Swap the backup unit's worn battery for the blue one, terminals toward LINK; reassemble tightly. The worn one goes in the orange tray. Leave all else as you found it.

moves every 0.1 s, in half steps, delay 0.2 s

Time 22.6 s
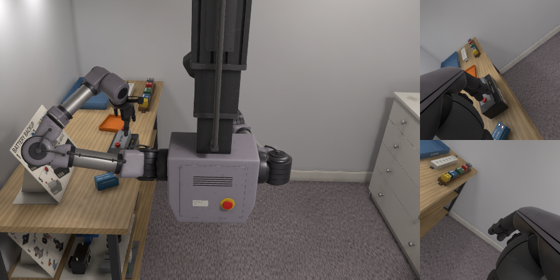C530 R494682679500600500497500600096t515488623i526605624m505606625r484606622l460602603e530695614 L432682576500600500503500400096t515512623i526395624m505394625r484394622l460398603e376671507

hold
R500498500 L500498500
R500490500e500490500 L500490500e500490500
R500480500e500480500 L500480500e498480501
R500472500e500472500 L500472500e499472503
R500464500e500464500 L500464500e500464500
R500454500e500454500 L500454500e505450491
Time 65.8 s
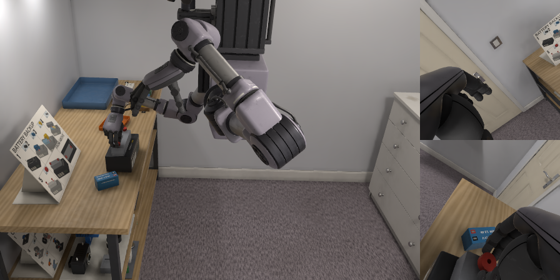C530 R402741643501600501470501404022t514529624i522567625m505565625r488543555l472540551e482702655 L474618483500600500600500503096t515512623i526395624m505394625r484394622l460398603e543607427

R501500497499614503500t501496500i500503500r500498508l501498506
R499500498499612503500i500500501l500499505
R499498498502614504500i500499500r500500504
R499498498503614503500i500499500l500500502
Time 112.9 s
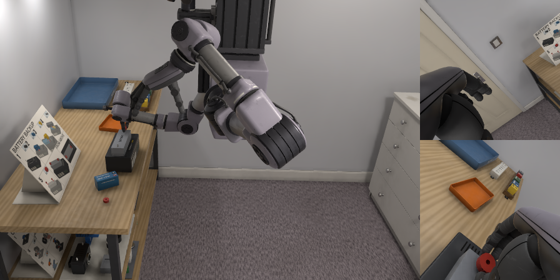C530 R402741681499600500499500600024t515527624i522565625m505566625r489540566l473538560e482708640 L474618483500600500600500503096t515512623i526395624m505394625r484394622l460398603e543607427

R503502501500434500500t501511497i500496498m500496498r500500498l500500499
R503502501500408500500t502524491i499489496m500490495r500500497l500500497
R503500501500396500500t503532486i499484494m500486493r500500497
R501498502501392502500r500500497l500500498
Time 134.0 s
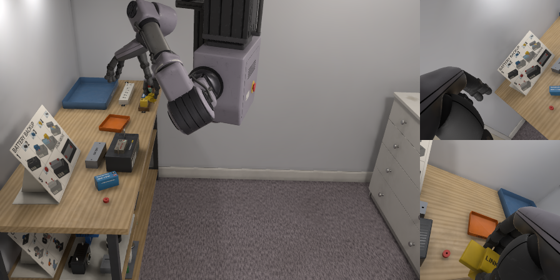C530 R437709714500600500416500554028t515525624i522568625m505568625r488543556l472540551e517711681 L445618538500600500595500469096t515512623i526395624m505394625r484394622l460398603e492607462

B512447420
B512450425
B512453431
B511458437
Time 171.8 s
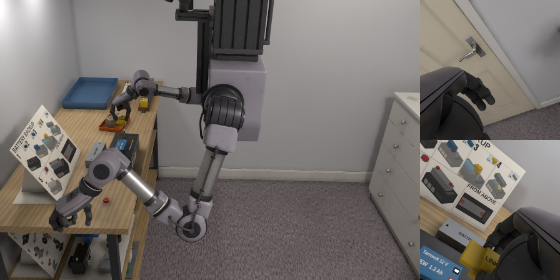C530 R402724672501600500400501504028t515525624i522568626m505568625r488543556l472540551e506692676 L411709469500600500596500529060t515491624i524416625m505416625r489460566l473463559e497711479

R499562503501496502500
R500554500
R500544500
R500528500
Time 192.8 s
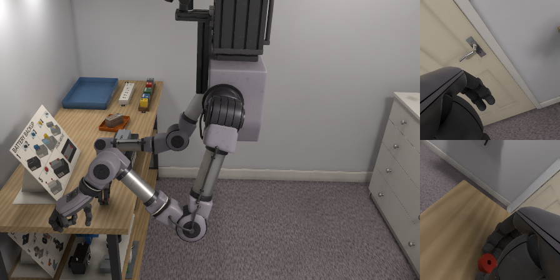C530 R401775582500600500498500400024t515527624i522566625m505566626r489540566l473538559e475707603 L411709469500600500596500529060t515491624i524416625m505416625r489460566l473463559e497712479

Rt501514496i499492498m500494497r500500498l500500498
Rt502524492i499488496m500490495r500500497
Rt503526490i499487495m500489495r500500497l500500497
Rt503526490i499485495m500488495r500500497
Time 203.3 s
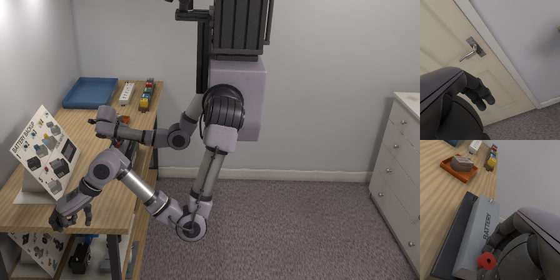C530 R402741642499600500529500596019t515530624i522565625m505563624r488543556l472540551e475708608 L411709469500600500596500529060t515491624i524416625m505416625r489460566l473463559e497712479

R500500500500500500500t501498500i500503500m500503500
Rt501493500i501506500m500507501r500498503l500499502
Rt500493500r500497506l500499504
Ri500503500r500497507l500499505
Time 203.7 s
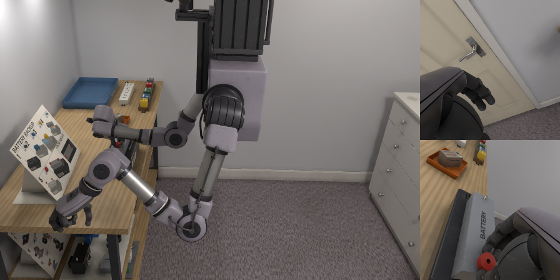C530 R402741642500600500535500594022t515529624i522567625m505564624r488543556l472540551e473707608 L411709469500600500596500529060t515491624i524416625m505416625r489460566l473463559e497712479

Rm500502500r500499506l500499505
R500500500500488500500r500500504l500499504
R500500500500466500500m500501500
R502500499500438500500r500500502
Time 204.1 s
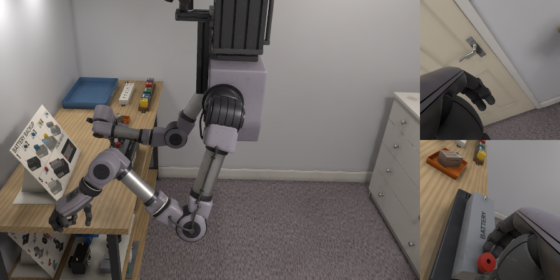C530 R402741642500600500535500594034t515522624i523572625m505571625r489540563l473538557e473707608 L411709469500600500596500529060t515491624i524416625m505416625r489460566l473463559e497712479

R502502499498414501500r500500501
R503502501500398500500
R501500502501394502500
R501498502501396502500
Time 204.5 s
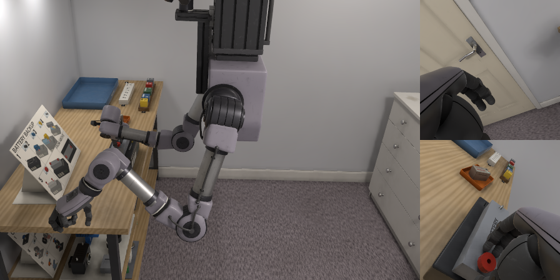C530 R402741642500600499495501600035t515522624i523572625m505571625r489540566l473538559e482711607 L411709469500600500596500529060t515491624i524416625m505416625r489460566l473463559e497712479

R501498502498394501500
R501500502498394501500
R500500500499392503500
R500498500499392503500
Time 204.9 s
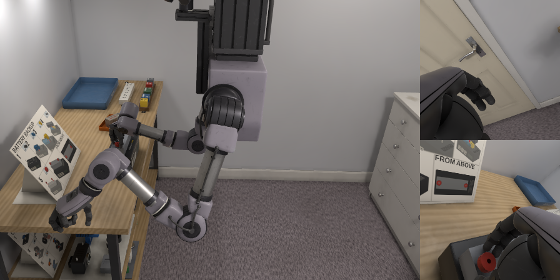C530 R403741642501600500428501569035t515522624i523572625m505571625r489540566l473538559e497716615 L411709469500600500596500529060t515491624i524416625m505416625r489460566l473463559e497711479

R500498500498394501500
R501498502497394499500
R500500500497392499500
R499498503496392500500
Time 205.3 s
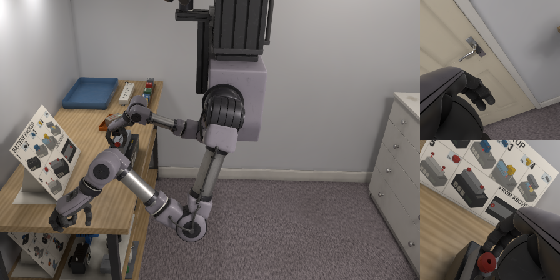C530 R403741642501600501400501500035t515522624i523572626m505571625r489540566l473538559e504714637 L411709469500600500596500529060t515491624i524416625m505416625r489460566l473463559e497711479

R498498501496392500500
R499498503497394499500t500503501i500496500m500497501
R498498501497392499500t500506501i499495500m500494501
R498496501497402499500t500509500i499494500m500495500
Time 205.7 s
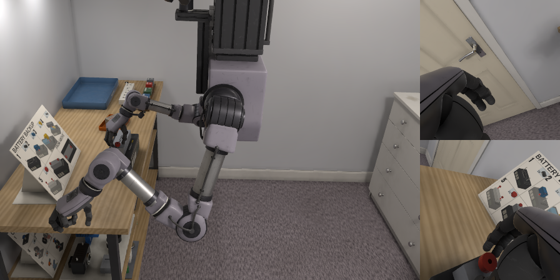C530 R403741642500600502428501430035t515522624i523572625m505571625r489540566l473538559e498706656 L411709469500600500596500529060t515491624i524416625m505416625r489460566l473463559e497712479

R499496498497422499500t500506500i499494500m500494500
Rt500501499i500499499m500498499
R500500500499510498500t500508497i500496498m500495498r500500499
R501500502499556498500t501519494i499492497m500492496r500500497l500500498
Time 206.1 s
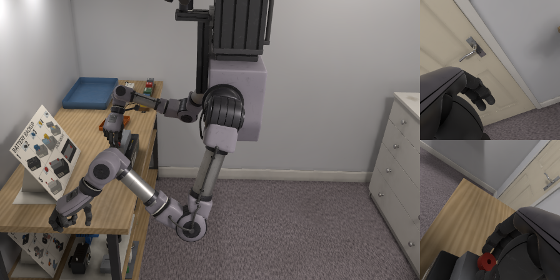C530 R402741642499600501488500401021t515529625i522565626m505565626r489540566l473538559e481701654 L411709469500600500596500529060t515491624i524416625m505416625r489460566l473463559e497712480

R503500501499588498500t501516495m500493497
R502500499500602500500t503516495i499491498r500500497l500500497
R501500497500606500500t503518494i499490497m500492497r500500497
R499500498500606500500t504520493i499488496m500490496l500500498
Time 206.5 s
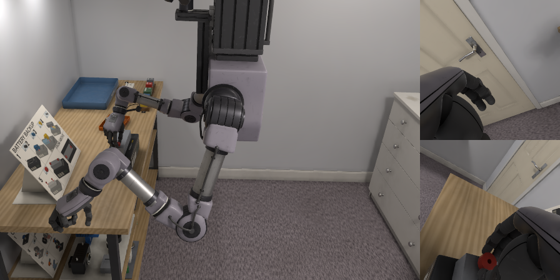C530 R402741643500600501459501409017t514532623i522564625m505562624r489540563l473538557e489703657 L411709469500600500596500529060t515491624i524416625m505416625r489460566l473463559e497712479

R499500498501608502500t504523492i499487496m500489496r500500497l500500498
R500500500501608502500t504524491i499487496l500500498
R502500499501608502500r500501497l500501498
R500500500500608500500m500490495l500501498
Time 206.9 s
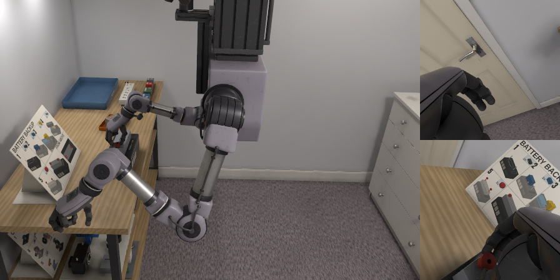C530 R402741642501600500408501462016t514532624i522564625m505561624r489540560l473538555e502709650 L411709469500600500596500529060t515491624i524416625m505416625r489460566l473463559e497712479

R499500498502608499500
R499500498502610499500t504523491r500501499l500501498
R499500498502608499500
R500500500502608499500t504522492i499488496m500491496r500501499l500501499
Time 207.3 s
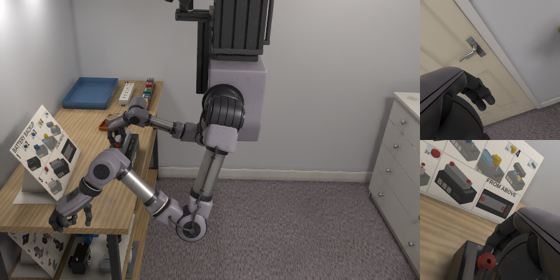C530 R402741642500600499407501536016t515532624i522564625m505561624r488541557l473539552e503716626 L411709469500600500596500529060t515491624i524416625m505416625r489460566l473463559e497712479

R499500498503606497500
R499500498501608497500
R500500500501608497500
R500500500501596497500t502511497i499494498m500496498
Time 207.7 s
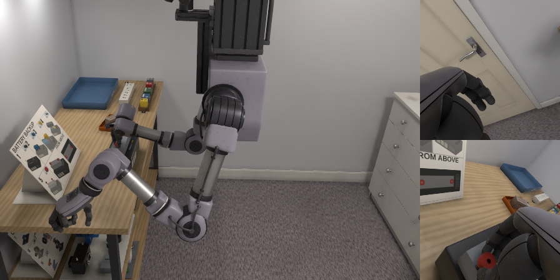C530 R402741642500600499458501591016t515532624i522564625m505561624r488542556l472540551e491714610 L411709469500600500596500529060t515491624i524416625m505416625r489460566l473463559e497712479

R500498500501578497500t500501500i500500501m500500501
Rt500499500i500501500m500501500
R500500500501488497500
R500502500500444500500t500500499i500501499m500501499
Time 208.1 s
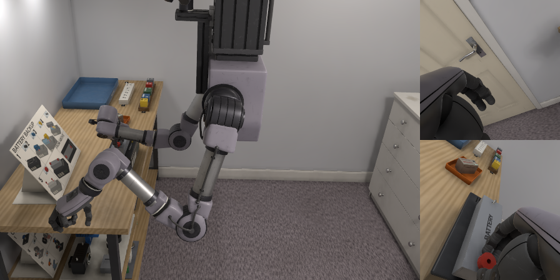C530 R402741642499600500525501597018t515531624i522565625m505562624r488542556l472540551e476708608 L411709469500600500596500529060t515491624i524416625m505416625r489460566l473463559e497712479

R502502499500414500500t500500499i500501500
R502500499500398500500t500495500i500505500m500505500r500500501
R500500500500394500500t500492500i501506500m500508500r500499505l500499504
R501498502501394502500t500493501m500508501r500498506
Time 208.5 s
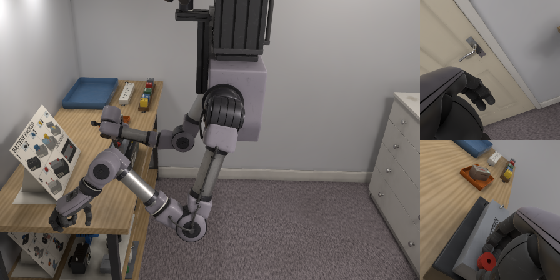C530 R402741642500600499495501600021t515529624i522566625m505564624r488542556l472540551e482711607 L411709469500600500596500529060t515491624i524416625m505416625r489460566l473463559e497712479

R501498502499392503500t500497500i500501500m500504501r500498506l500499505
R501500502498392501500m500500501r500499505l500499504
R501500502498394501500l500499504
R500498500498396501500
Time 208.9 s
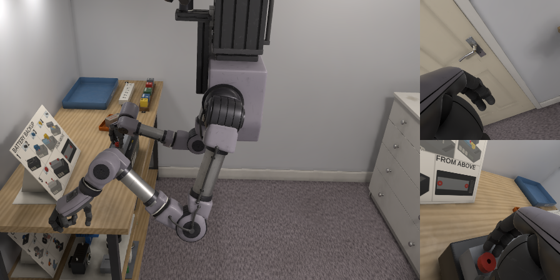C530 R403741642501600500427500569035t515522624i523572625m505572625r489540562l473539555e497716615 L411709469500600500596500529060t515491624i524416625m505416625r489460566l473463559e497711479

R500498500498394501500t500500501
R500500500498394501500r500500501
R501500502496394500500
R498498501496394500500
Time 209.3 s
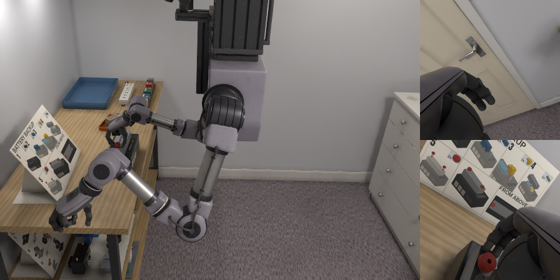C530 R402741642501600501400501499034t515522624i523571625m505571625r489540565l473538559e504714637 L411709469500600500596500529060t515491624i524416625m505416625r489460566l473463559e497711479

R499496503497394499500
R500498500497396499500t500504500i500498501m500496500
R498500501497394499500t500506500i499494501m500495500
R498498501497402499500t500506500i500495500m500495500
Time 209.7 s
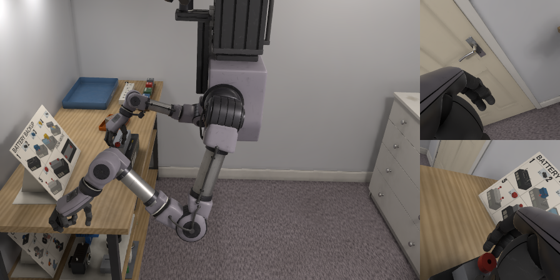C530 R403741642500600502429501430034t515522625i523571625m505571625r489540566l473538559e497706656 L411709469500600500596500529060t515491624i524416625m505416625r489460566l473463559e497712479

R497496499497422499500t500506500i499494500m500495500
Rt500503499i500496499m500498499
R500500500499510498500t501512496i499492498m500495498r500500498l500500499
R503500501499554498500t502522492i499488496m500491496r500500497l500500497
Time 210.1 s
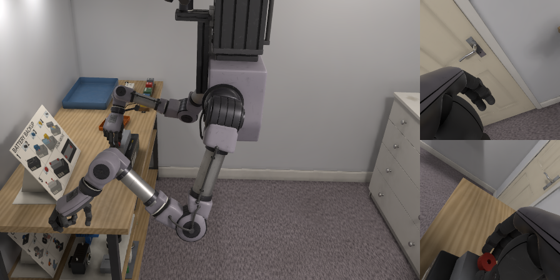C530 R402741642499600501487500401022t515529625i522566626m505565625r489540566l473538559e481701654 L411709469500600500596500529060t515491624i524416625m505416625r489460566l473463559e497712480

R503500501499584498500t503527489i499486495m500489495r500500497
R502500499499602498500t504525490r500500497l500500498
R500500500500606500500t504525491i499485495m500489496r500500497l500500498
R499500498501606502500r500500497l500500498
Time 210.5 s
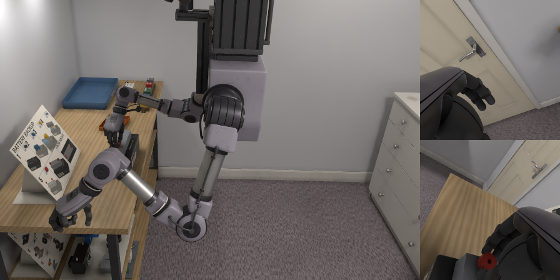C530 R402741643500600501459501409016t514532623i522564625m505562624r489540564l473538557e489703657 L411709469500600500596500529060t515491624i524416625m505416625r489460566l473463559e497712479

R501498497501606502500r500500497l500500498
R502500499500606500500t504523491i499486495m500491496r500501497l500501498
R500500500500608500500t504520493i499488496m500492496r500501497l500501498
R500500500502610499500t504517494i499489497m500493497l500501498
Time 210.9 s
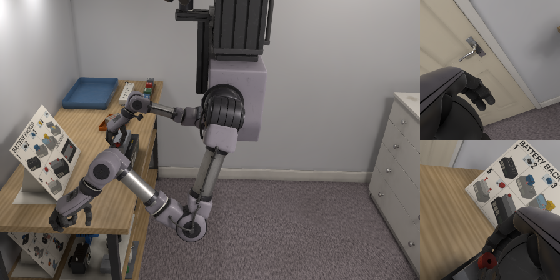C530 R403741642501600500408501461016t514532624i522564625m505562624r489540560l473538554e503710650 L411709469500600500596500529060t515491624i524416625m505416625r489460566l473463559e497712479

R499500498502606499500t503516495m500494498r500501498
R499500498502606499500t503515495i499489497l500501499
R499500498502608499500i499490497r500502499l500501499
R499500498504610498500t502514496m500495498
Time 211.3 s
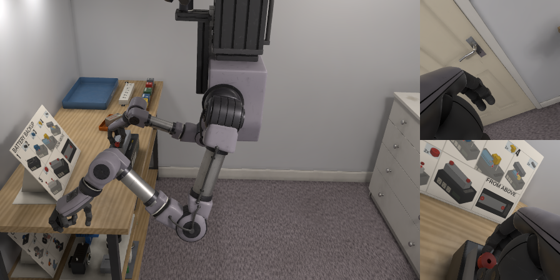C530 R402741642500600499407501537017t515532624i522564626m505562624r488541557l473539552e503716626 L411709469500600500596500529060t515491624i524416625m505416625r489460566l473463559e497712479

R499500498504608498500
R499500498501606497500t502516495
R499500498499608498500
R500500500501598497500t501508498i500495499m500497499
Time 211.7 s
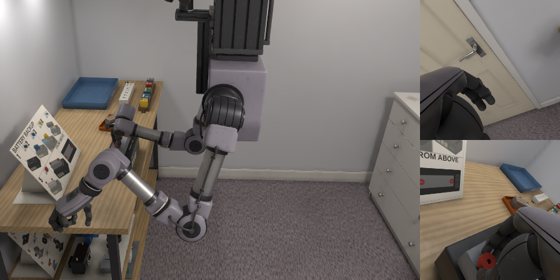C530 R402741642500600499458500591017t515531624i522564626m505562624r488543556l472540551e491714610 L411709469500600500596500529060t515491624i524416625m505416625r489460566l473463559e497712480

R500498500501578497500t501500500i500500501m500499500
R502498499501552497500t500499500i500501500m500501500
hold
R499500498500506500500t500499500i500501500m500501500
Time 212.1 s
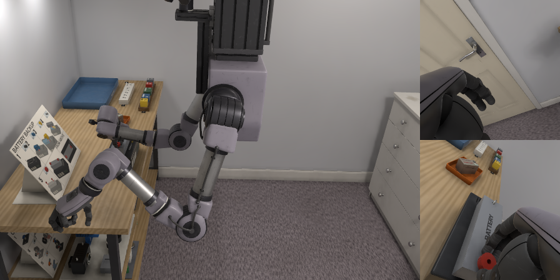C530 R402741642499600500524501597018t515530624i522564626m505562625r488543556l472540551e476708608 L411709469500600500596500529060t515491624i524416625m505416625r489460566l473463559e497712479

R500500500i500501500m500502500
Rt501495500i500505500m500505500
Rt500494500i501506499m500507500r500498505l500499504
Rr500497506
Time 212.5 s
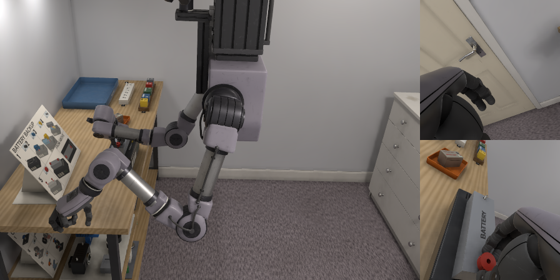C530 R402741642499600500535500594021t515529624i522566626m505564625r488543556l472540551e473707608 L411709469500600500596500529060t515491624i524416625m505416625r489460566l473463559e497712479

Rt500497500i500502500r500497507l500499505
R500500500499494498500r500499505l500499504
R500500500500474500500r500500504l500499504
R500500500500450500500m500501501
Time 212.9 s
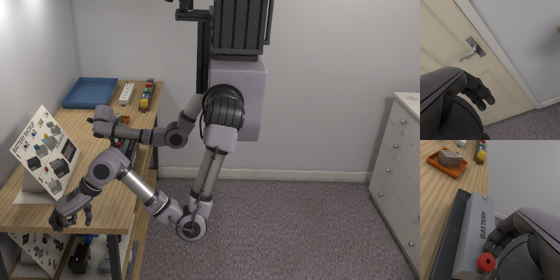C530 R402741642500600500535500594033t515523624i523572625m505570625r489540561l473539555e473707608 L411709469500600500596500529060t515491624i524416625m505416625r489460566l473463559e497712479

R502502499500422500500
R500500500500406500500
R503500501500394500500
R501500502501396502500
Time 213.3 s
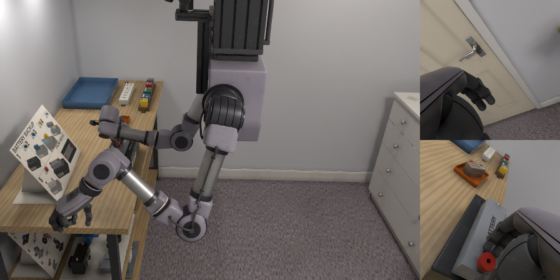C530 R402741642500600499502501600035t515522624i523572626m505571626r489540566l473538559e481711607 L411709469500600500596500529060t515491624i524416625m505416625r489460566l473463559e497712479

R501500502499392503500
R500500500499394503500
R500498500498392501500
R500500500498394501500
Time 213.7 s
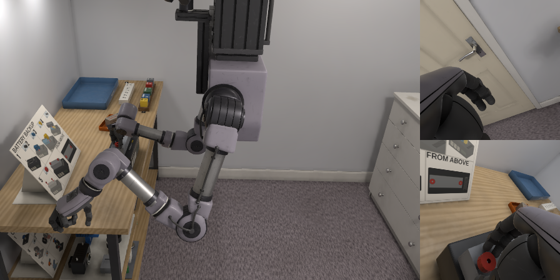C530 R403741642501600500433501574035t515522624i523572626m505572626r489540566l473538559e496716614 L411709469500600500596500529060t515491624i524416625m505416625r489460566l473463559e497711479

R501498502498394501500
R501498502498392501500
R500498500498394501500
R498500501496394500500
